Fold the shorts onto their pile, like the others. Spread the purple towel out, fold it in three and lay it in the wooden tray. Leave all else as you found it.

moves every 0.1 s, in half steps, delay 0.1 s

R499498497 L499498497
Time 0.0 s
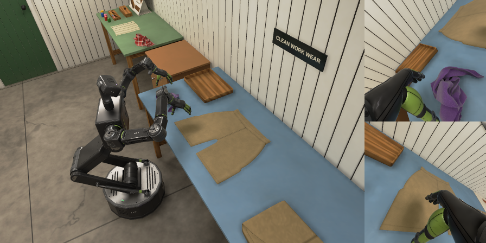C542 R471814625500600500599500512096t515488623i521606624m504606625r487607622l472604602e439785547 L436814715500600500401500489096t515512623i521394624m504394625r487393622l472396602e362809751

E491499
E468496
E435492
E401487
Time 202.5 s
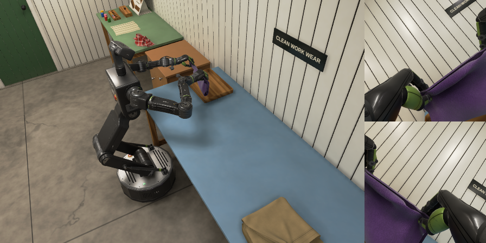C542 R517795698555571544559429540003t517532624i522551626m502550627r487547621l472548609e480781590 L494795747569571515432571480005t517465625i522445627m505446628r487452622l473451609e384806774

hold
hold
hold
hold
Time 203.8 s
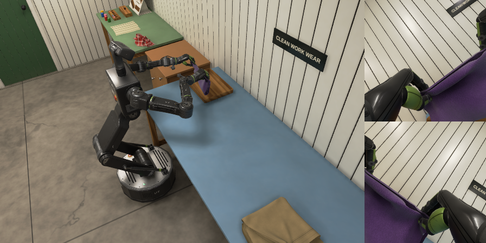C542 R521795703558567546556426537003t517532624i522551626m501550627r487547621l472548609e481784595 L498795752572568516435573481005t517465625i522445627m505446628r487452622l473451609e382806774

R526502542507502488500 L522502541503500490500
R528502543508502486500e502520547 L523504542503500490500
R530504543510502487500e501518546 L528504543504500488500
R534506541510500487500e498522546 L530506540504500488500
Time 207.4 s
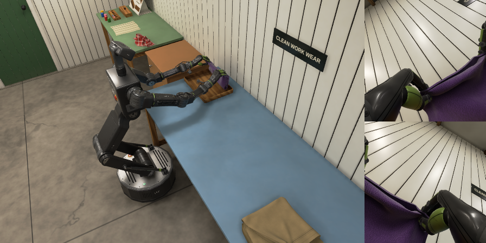C542 R556811733577528557525404514002t517533623i523551626m501550627r487547621l472548609e472800642 L528811779587544523458590485005t517464625i522445627m505445628r487452622l473451609e403821746

hold
hold
hold
hold
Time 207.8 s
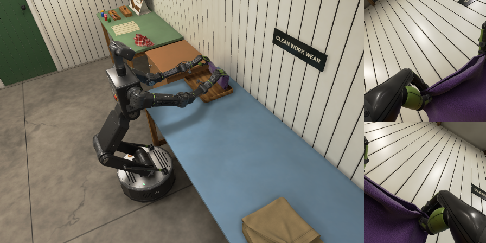C542 R556811733577528557525404514002t517533623i523551626m501550627r487547621l472548609e472800642 L528811779587544523458590485005t517464625i522445627m505445628r487452622l473451609e403821746

hold
hold
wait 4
R498506496498500503500 L497506498500500500500
R498514496494500508500 L497516498498500503500
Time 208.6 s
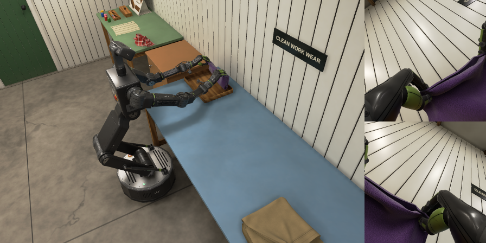C542 R556811733577528557525404514002t517533623i523551626m501550627r487547621l472548609e472800641 L528811779587544523458590486005t517464625i522445627m505445628r487452622l473451609e403821746

R498520496492500511500 L495522496498500506500
R498520496492500511500 L495522496498500506500
R496520495490500513500 L494522495498500506500
R495518496490500513500 L492522497500500507500
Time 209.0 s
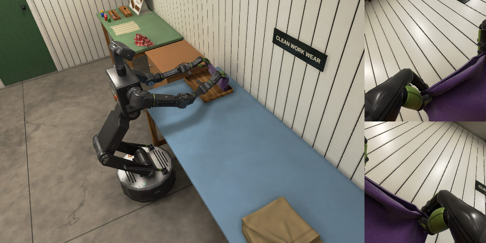C542 R556816732574538555533408520002t517533623i523551626m501550627r487547621l472548609e473801639 L528816778585548522454588484005t517465625i522445627m505445628r487452622l473451609e402822747

R492514494490500513500 L490516497500500507500
R486512492492500511500 L489512494498500506500
R478510489494500508500 L485510494498502506500
R469510484494498508500 L479510492498502506500
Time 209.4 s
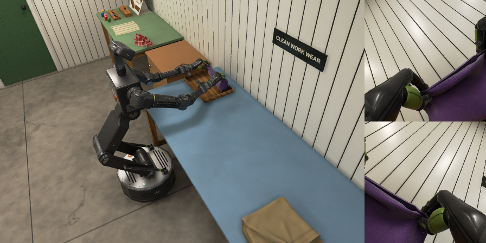C542 R554821731570548552541413526002t517533624i523551626m502550627r487547621l472548609e474802634 L526821778582553521450585483005t517465625i522445627m505445628r487452622l473451609e399822751

R463510482494498508500 L476508492498502506500
R464508481494500508500e508500466 L476508489498502509500e476488535
R466510482493500510500 L478510489498502509500e478484536
R469510484493500510500 L477510490498502509500
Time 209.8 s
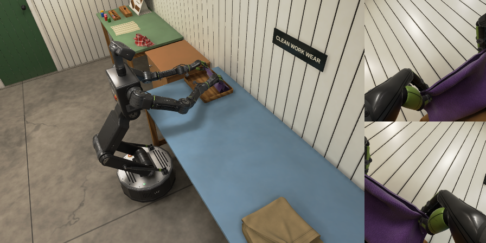C542 R547824728567555550546417530002t517532624i523551626m502549627r487547621l472548609e475803626 L521824776579558519444581483005t517465625i522445627m505445628r487452622l473451609e393820758

R471512486492500511500 L479512492497502510500
R472510487492500511500 L479510492497500510500
R475510486494498511500 L480510490497500510500
R477512488494498511500 L480510490497502510500
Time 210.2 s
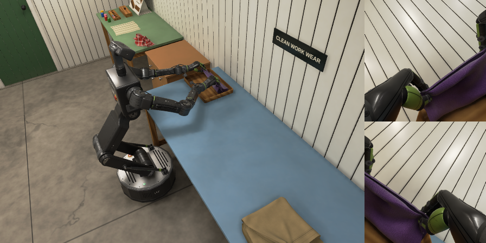C542 R540827725562563547553422535002t517532624i522550626m502549626r487547621l472548609e476803621 L517827774575564517439577482005t517465625i522445627m505446628r487453622l473451609e389817764

R478512489493500510500 L482508491497502510500
R480508490493500510500 L480510493498502509500
R481508488494500508500 L483508492498502509500
R483506490495500506500 L486506492498500506500
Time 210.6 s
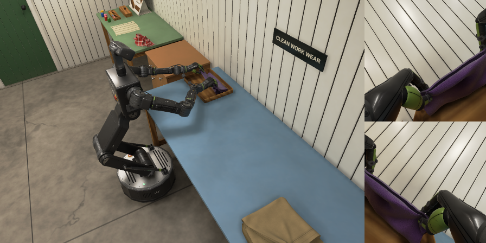C542 R536830723557570544558428538002t517532624i522550626m502549626r487547621l472548609e477802618 L513830772570570515433572481005t517465625i522445627m505446628r487453621l473451609e386814768

R489504494496500505500 L491502496499500504500
hold
hold
hold
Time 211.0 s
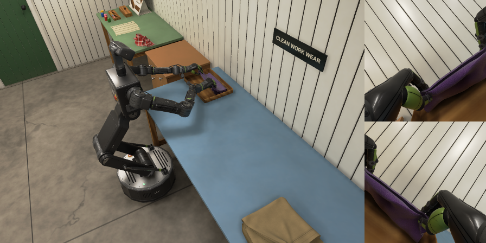C542 R534831722555572543560431540002t517532624i522550626m502549626r487547621l472548609e477802618 L512831771568572514431570481005t517466625i522445627m505446627r487453621l473451609e385813769

hold
hold
R500496497
R501496498
L498498499
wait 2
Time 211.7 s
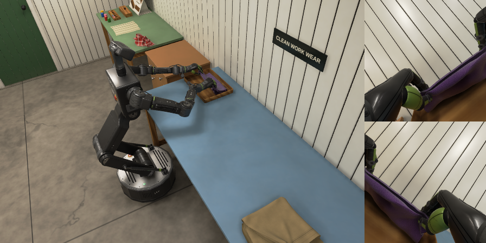C542 R534831722555572543560431540002t517532624i522550626m502549626r487547621l472548609e477801618 L512831771568572514431570481005t517466625i522445627m505446627r487453621l473451609e385813769

hold
R495500496499500502500 L495498496499500502500
R492502494498500503500 L491500496499500504500
R489502492496500505500e505488496 L488500496499500504500
R488502493496500505500 L486502495498500506500
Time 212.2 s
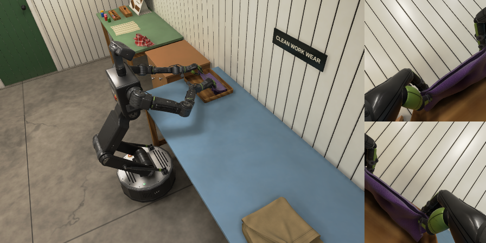C542 R533832722553574541562433541002t517532624i522550626m502549626r487547621l472548609e478800617 L510831771567573513429568480005t517466625i522446627m505446627r487453621l473451609e385812770

R488502493496500505500 L488504493498500509500
R486504492495500506500 L488504493498500509500
R487504490495498506500 L486504495498500509500
R486504492495498506500 L485504494500500507500
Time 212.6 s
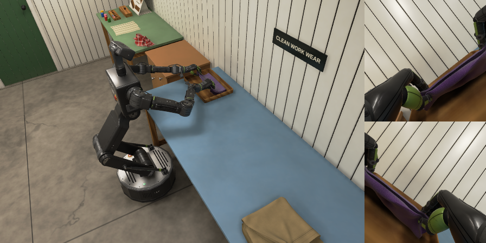C542 R530833720550577539564437543002t517532624i522550626m502549626r487547621l472548609e478799616 L508833769562577512425563479005t517466625i522446627m505446627r487453621l473451609e384809772

R486504492495500506500 L485504494498500509500
R486504492495500506500 L485506494497500508500
R486506492494500508500 L486504495498500509500
R489506492494500508500 L486506495498500509500
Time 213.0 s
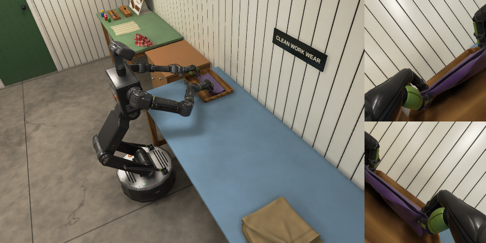C542 R527835719545581537567442546002t517532624i522550626m502549626r487547621l472548609e479798615 L505835768557581511421558479005t517466625i522446627m505446627r487453621l473451609e382808774

R490506493494500508500t502532487 L489504494498500509500
R490506493495500506500 L489506494498500509500
R490504493495500506500 L491502496497500508500
R492504494495500504500 L490502497498500506500
